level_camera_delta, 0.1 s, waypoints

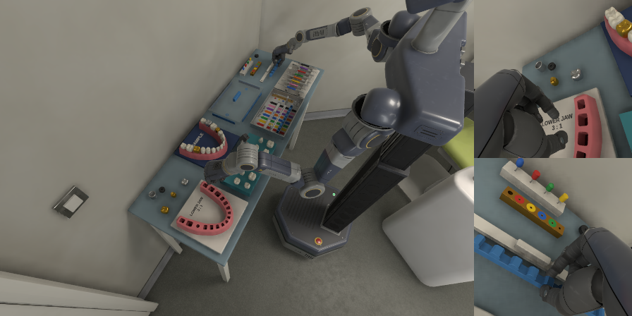R 248 982 1311, -1 100 0, -88 -1 48, 0, tips 15 36 124, 16 58 125, 7 44 66, -10 41 58, -22 40 53. L -75 851 451, 0 100 0, 98 0 -21, 8, tips 15 -31 124, 15 -63 125, 6 -44 75, -10 -40 66, -21 -39 60. Base. Camera 1025, 0 84 54, 100 0 0

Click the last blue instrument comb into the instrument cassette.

R500495499500500499499t501510497i501491497m500501497r500501498l500502498 L500500500501501500501t500501501i499499500m500500500l500500500 B500499500
